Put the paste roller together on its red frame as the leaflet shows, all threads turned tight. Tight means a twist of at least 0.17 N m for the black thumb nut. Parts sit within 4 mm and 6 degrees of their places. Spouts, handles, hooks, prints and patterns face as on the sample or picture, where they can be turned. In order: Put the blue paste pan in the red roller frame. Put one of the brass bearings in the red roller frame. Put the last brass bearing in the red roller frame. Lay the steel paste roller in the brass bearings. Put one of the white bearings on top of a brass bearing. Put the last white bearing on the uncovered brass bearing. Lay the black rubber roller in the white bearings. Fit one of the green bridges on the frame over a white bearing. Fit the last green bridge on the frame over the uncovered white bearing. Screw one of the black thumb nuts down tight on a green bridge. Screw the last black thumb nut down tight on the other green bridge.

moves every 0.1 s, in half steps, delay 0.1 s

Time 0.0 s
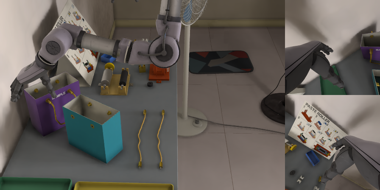C535 R473685717500600500400500508096t515488623i526605624m505606625r484606622l460602603e566598736 L410685519500600500600500492096t515512623i526395624m505394625r484394622l460398603e515648518

hold
R491496503503504502500 L511492509
R480490509508508505500 L526482522500502500500
R471484508511512505500 L540470533
R463480505511514505500 L552462541
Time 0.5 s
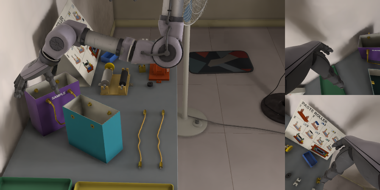C535 R470684719498600504401497512096t515488623i526605624m505606625r484606622l460602603e568602734 L414682522500600500600500491096t515512623i526395624m505394625r484394622l460398603e517648519

R456478491509512504500 L561454542
R455478478507510500500 L565452540
R451476461501506498500 L560454532
R449472446498500496500 L552460526
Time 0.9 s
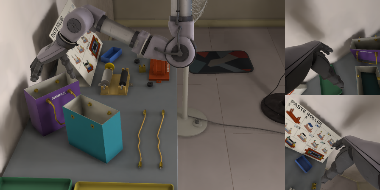C535 R461679716497600510402495520096t515488623i526605624m505606625r484606622l460602603e568623720 L427672531499600500600501491096t515512623i526395624m505394625r484394622l460398603e527650522

R450468434493494496500 L533474515501498498500
R450466427491488496500 L513490506
R455462430489484498500
R463466436491484499500 L500500500
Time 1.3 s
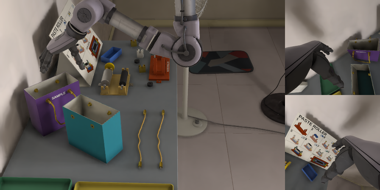C535 R450672701499600504401499514096t515488623i526605624m505606625r484606622l460602603e555644698 L433668534500600500600500493096t515512623i526395624m505394625r484394622l460398603e532650524

R476476456494488498500
R489490481
hold
R502500501
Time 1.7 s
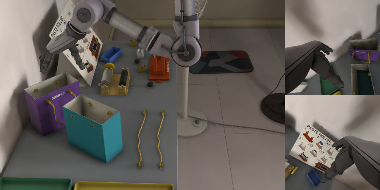C535 R446668693500600500400500508096t515488623i526605624m505606625r484606622l460602603e545650688 L433668534500600500600500492096t515512623i526395624m505394625r484394622l460398603e532650524

hold
B496499503
B486497510
B473494521
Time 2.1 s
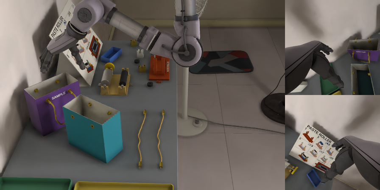C535 R446668693500600500400500507096t515488623i526605624m505606625r484606622l460602603e545650688 L434668533500600500600500493096t515512623i526395624m505394625r484394622l460398603e533650524

B460491531
B450488538
B443487543
B440486546
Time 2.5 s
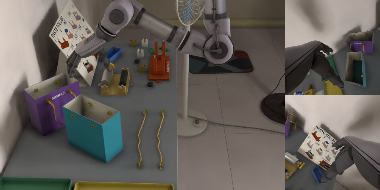C535 R457668687500600500400500497096t515488623i526605624m505606625r484606622l460602603e554650691 L460668527500600500600500503096t515512623i526395624m505394625r484394622l460398603e555650526

B440486545
B444486542
B451488538
B461491531
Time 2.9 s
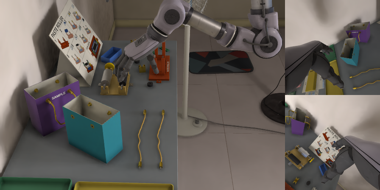C535 R473668680500600500401500484096t515488623i526605624m505606625r484606622l460602603e568650696 L498668522500600500599500516096t515512623i526395624m505394625r484394622l460398603e592650533

B474494520
B487497510
hold
hold
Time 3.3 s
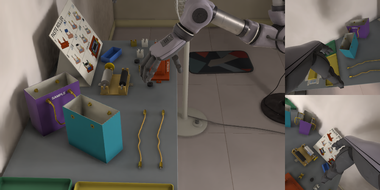C535 R479668678500600500402500479096t515488623i526605624m505606625r484606622l460602603e575650700 L513668521500600500598500521096t515512623i526395624m505394625r484394622l460398603e610650539

hold
hold
hold
hold
R500506500 L500506500
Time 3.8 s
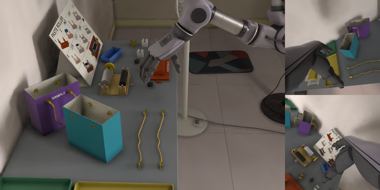C535 R478668677500600500402500479096t515488623i526605624m505606625r484606622l460602603e575650700 L512668521500600500598500521096t515512623i526395624m505394625r484394622l460398603e609650539

R500518500e500518500 L500518500e500518500
R500534500e500536500 L500534500e500536500
R500546500e502544499 L500546500e501544502
R500550500e503542497 L500550500e503542503
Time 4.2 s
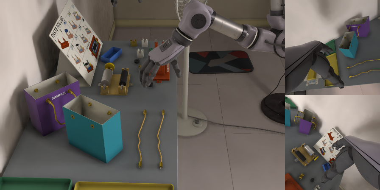C535 R478673677500600500402500479096t515488623i526605624m505606625r484606622l460602603e575654700 L512673521500600500598500521096t515512623i526395624m505394625r484394622l460398603e610654540

R500548500e504542499 L500548500e503542503
R500540500e500540500 L500540500e500540500
R500540500e500540500 L500538500e500540500
R500538500e500540500 L500536500e500540497
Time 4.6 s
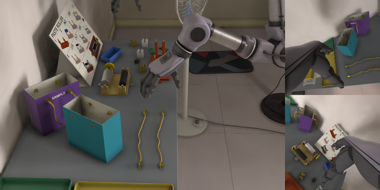C535 R478683677500600500402500479096t515488623i526605624m505606625r484606622l460602603e576663700 L512683521500600500598500521096t515512623i526395624m505394625r484394622l460398603e610663540

R500528500e495538504 L500528500e498538494
Re494524505 L500512500e498524494
L500502500
R500500500
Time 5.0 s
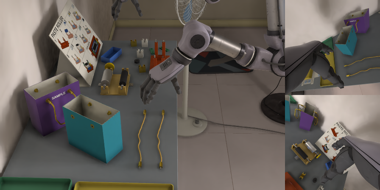C535 R478688677500600500402500479096t515488623i526605624m505606625r484606622l460602603e575671700 L512688521500600500598500521096t515512623i526395624m505394625r484394622l460398603e610670539

hold
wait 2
Rr500499500
Rr502480500l502492504
Rr504448487l508464505
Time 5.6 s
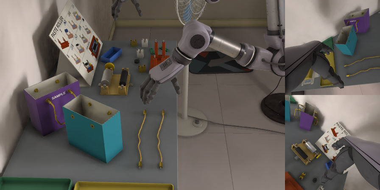C535 R478688677500600500402500479096t515488623i526605624m505606625r484606622l460602603e575670700 L512688521500600500598500521096t515512623i526395624m505394625r484394622l460398603e610670539

Rr505439457l512440485
Rr503460448l510448457
Rr500487464l504475455
Rr500499485l500496475
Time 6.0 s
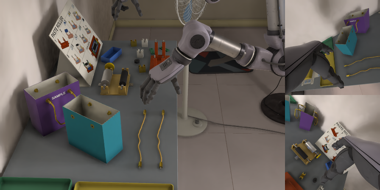C535 R478688677500600500402500479096t515488623i526605624m505606625r489541582l473541588e575670700 L512688521500600500598500521096t515512623i526395624m505394625r484394622l460398603e610670539

Rr500500494l500501491
R498502501t500501501i500499501m500498500l500501496
R491514511500506500500t500505501i500495501m500495500
R483530523500514500500t500508501i499492501m500492500
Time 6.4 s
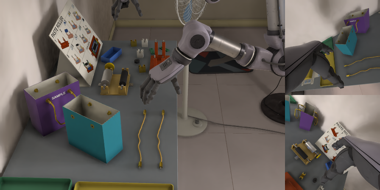C535 R478688677500600500402500479096t515488623i526605625m505606625r489540566l473537561e575670701 L512688521500600500598500521096t515512623i526395624m505394625r484394622l460398603e610670539

R472548535500522500500t500508501i499492500m500490500
R462562545500530500500t500507500i500496498m500495500
R458566549501532502500t500505500i500498498m500495500
R456568550501532502500t500513501i500502500m500493500r500500499l500500499
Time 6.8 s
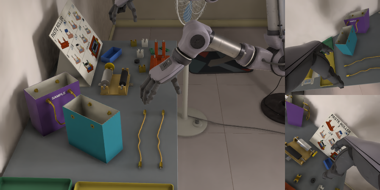C535 R472698685501600500400501495081t515498624i525593626m505596625r489540566l473538560e574670702 L512688521500600500598500521096t515512623i526395624m505394625r484394622l460398603e610670539

R456572550500534500500t500501500i500501500m500498500r500500501l500499500
R455572552501534502500i500499500r500500501
R456572553501534502500
R458570552501534502500l500501500
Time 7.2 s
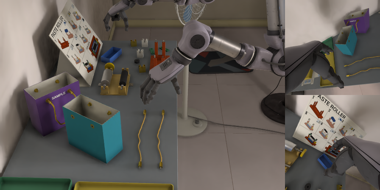C535 R463713696501600500402501519075t515503625i525594626m505592625r489540566l473537560e568671700 L512688521500600500598500521096t515512623i526395624m505394625r484394622l460398603e610670539

R461562544501530502500
R466554537501526502500
R475538526501518502500
R484524519501512502500
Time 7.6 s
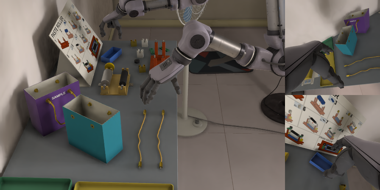C535 R455727706500600500409501541077t515501624i525593626m505593625r489540567l473538560e558671696 L512688521500600500598500521096t515512623i526395624m505394625r484394622l460398603e610670539

R492512509
R497506503500502500500
R498502501500502500500
hold
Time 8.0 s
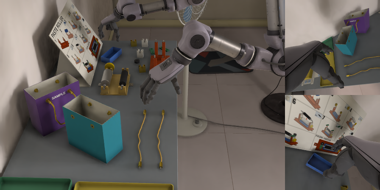C535 R452731708500600500411500546077t515501624i525593626m505593625r489540567l473538560e555670695 L512688521500600500598500521096t515512623i526395624m505394625r484394622l460398603e610670539

hold
hold
R502524499
R501548502
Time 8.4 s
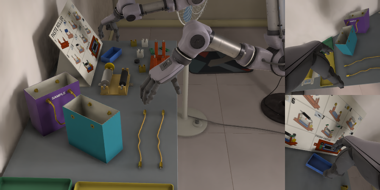C535 R452731708500600500411500546077t515501624i525593626m505593625r489540567l473538560e555670695 L512688521500600500598500521096t515512623i526395624m505394625r484394622l460398603e610670539

R500562500
R500562500
R502558499500502500500
R501552502
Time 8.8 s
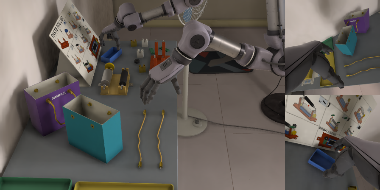C535 R452744708500600500411500546077t515501624i525593626m505593625r489540567l473538560e552671691 L512688521500600500598500521096t515512623i526395624m505394625r484394622l460398603e610670539

R500544500
R500534500
R500518500
hold
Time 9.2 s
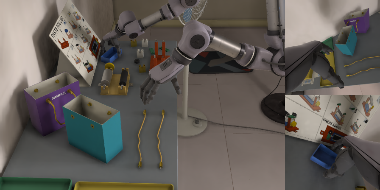C535 R452753708500600500412500547077t515501624i525593626m505593625r489540567l473538560e547670688 L512688521500600500598500521096t515512623i526395624m505394625r484394622l460398603e610670539

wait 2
Rt500503500i500499500m500498500
Rt500506500i500496500m500495500
Rm500495500
Rt500506500i500496500m500495500
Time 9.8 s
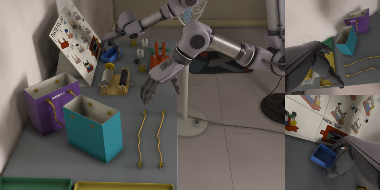C535 R452753708500600500412500547073t515503624i525592626m505591625r489540567l473538560e547670688 L512688521500600500598500521096t515512623i526395624m505394625r484394622l460398603e610670539

Rt500505500i500496500m500495500
Rt500505500i500496500m500495500
Rt500505500i500496500m500495500
Rt500504500i500496500m500495500
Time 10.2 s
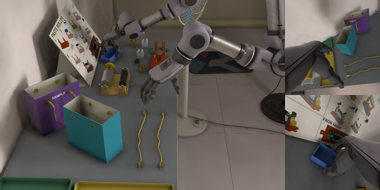C535 R452753708500600500412500547060t515510624i524586626m505584625r489540567l473538560e547670688 L512688521500600500598500521096t515512623i526395624m505394625r484394622l460398603e610670539

Rt500504500i500496500m500495500
Rt500499500i500496500m500500499
Ri500495500m500501500
Ri500495500
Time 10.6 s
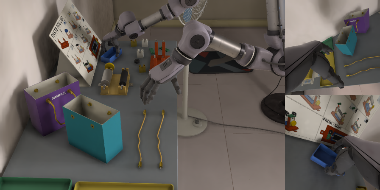C535 R452753708500600500412500547055t515511624i524581626m505582625r489540567l473538560e547670688 L512688521500600500598500521096t515512623i526395624m505394625r484394622l460398603e610670539

Rt500504500i500499500m500498500r500500499
Rt500511499i500498499m500495499r500500497l500500498
Rt501517498i500496499m500493498
Ri500494499r500500497l500500497
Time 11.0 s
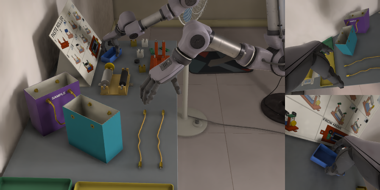C535 R452753708500600500412500547053t515513624i524581625m505581625r489540565l473538558e547670688 L512688521500600500598500521096t515512623i526395624m505394625r484394622l460398603e610670539

R500500500i499492500m500492499r500500497
Rr500500497l500500498
Rr500500497l500500498
Rt501515499r500500497l500500498
hold
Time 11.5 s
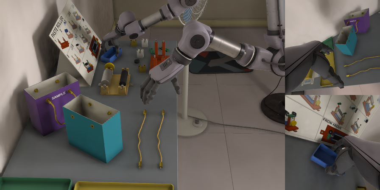C535 R452753708500600500412500547052t515514624i523580626m505580625r489540560l473538555e547670688 L512688521500600500598500521096t515512623i526395624m505394625r484394622l460398603e610670539

R500498500r500501497l500501498
R500480500
R501456502
R510432497500498500500r500501499l500501498
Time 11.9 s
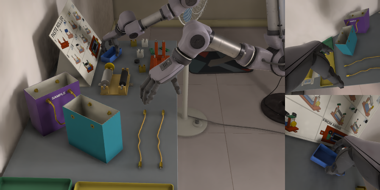C535 R452751708500600500412500547052t515514625i523580626m505580625r488541557l473539553e548670689 L512688521500600500598500521096t515512623i526395624m505394625r484394622l460398603e610670539

R524420488500494500500
R549430477500490500500
R571446466502484499500
R584454460502482499500
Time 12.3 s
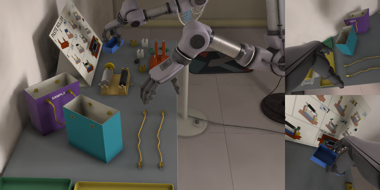C535 R458736706499600500410499543052t515514625i523580626m505580625r488542556l472540551e560672694 L512688521500600500598500521096t515512623i526395624m505394625r484394622l460398603e610670539

R584456460499482498500
R586456459499482498500
R586460459499482498500
R587468457499482498500
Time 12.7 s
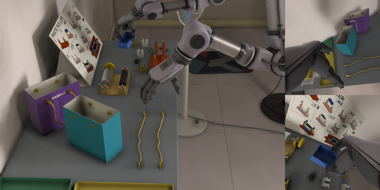C535 R476725697500600501405500531052t515514625i523580626m505580625r488542556l472540551e581671697 L512688521500600500598500521096t515512623i526395624m505394625r484394622l460398603e610670539

R590476458499482498500
R591486456497482500500
R590496455498482501500
R584518460500484500500
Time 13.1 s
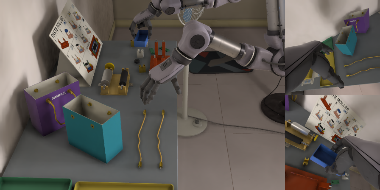C535 R496720688500600500402500517052t515514625i523580626m505580625r488542556l472540551e601667693 L512688521500600500598500521096t515512623i526395624m505394625r484394622l460398603e610670539

R575542465499488498500
R555564475499490498500
R531574484500492500500
R515578493
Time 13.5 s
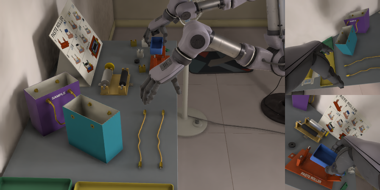C535 R511728680500600500400500508052t515514625i523580626m505580625r488542556l472540551e615663683 L512688521500600500598500521096t515512623i526395624m505394625r484394622l460398603e610670539

R504572499
R501556502
R500538500
R500520500
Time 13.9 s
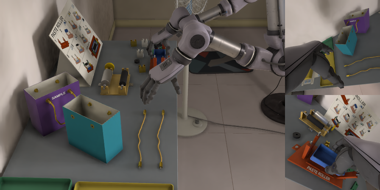C535 R514743679500600500400500506052t515514625i523580626m505580625r488542556l472540551e612664682 L512688521500600500598500521096t515512623i526395624m505394625r484394622l460398603e610670539

R500508500
Rt502515498i499492499r500501500l500501500
hold
hold
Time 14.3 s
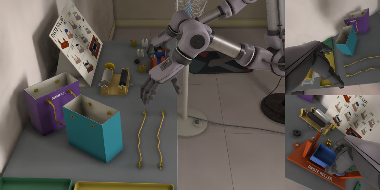C535 R514746679500600500400500506052t515514625i523580626m505580625r488542556l472540551e611665681 L512688521500600500598500521096t515512623i526395624m505394625r484394622l460398603e610670539

R500504500
R502510499499502498500
R502514499
R499514498
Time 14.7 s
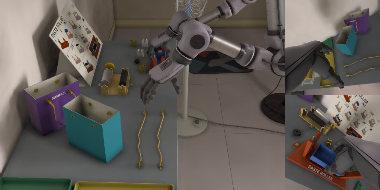C535 R514747679500600500400500506051t516513625i523580626m505580625r488543556l472541551e611665681 L512688521500600500598500521096t515512623i526395624m505394625r484394622l460398603e610670539

R499514498
R500512500
hold
R503506500500500500500
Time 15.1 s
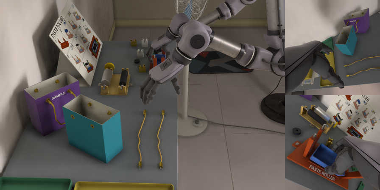C535 R513749679500600500400500507051t516512625i523579625m505579625r488543556l472541551e610666681 L512688521500600500598500521096t515512623i526395624m505394625r484394622l460398603e610670539

hold
hold
R502496499
R502486499
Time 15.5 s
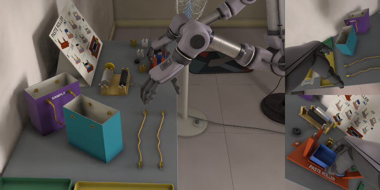C535 R513749679499600500400499507051t516512625i523579625m505579625r488543556l472541551e610665681 L512688521500600500598500521096t515512623i526395624m505394625r484394622l460398603e610670539

R500482500
R500482500
R500488500
R500494500
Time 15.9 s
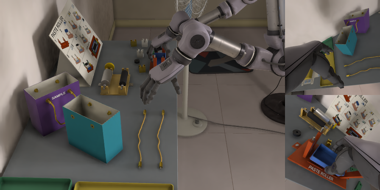C535 R514746679500600500400500507052t516513625i523579625m505579625r488543556l472541551e611665681 L512688521500600500598500521096t515512623i526395624m505394625r484394622l460398603e610670539

hold
hold
hold
R500506503
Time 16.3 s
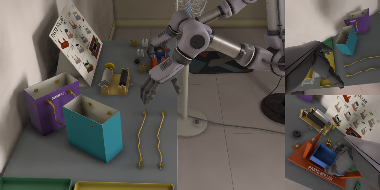C535 R514745679500600499400500507052t516513625i523579625m505579625r488543556l472541551e612665681 L512688521500600500598500521096t515512623i526395624m505394625r484394622l460398603e610670539

R500512503500498500500
R498514501
R500514500
R500514500
